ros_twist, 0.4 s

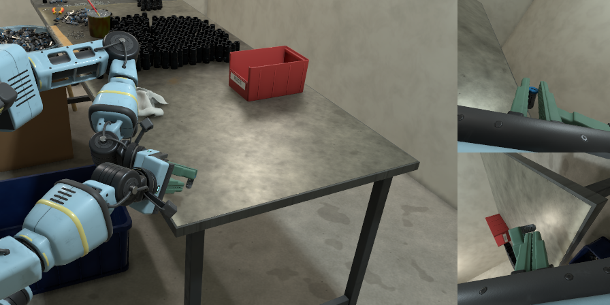R 567 236 81, 25 83 -50, -14 -48 -87, 0. L 580 288 86, 99 10 -11, 14 -88 46, 15. Camera 912 -612 735, -22 82 -52, 95 30 7

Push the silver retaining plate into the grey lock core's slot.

right_twist: {linear: {x: 0.001, y: 0.001, z: -0.002}, angular: {x: 0.00, y: 0.00, z: 0.00}}
right_gripper: {position: 0.000}
left_twist: {linear: {x: -0.002, y: -0.005, z: -0.003}, angular: {x: -0.01, y: -0.03, z: 0.01}}
left_gripper: {position: 0.000}
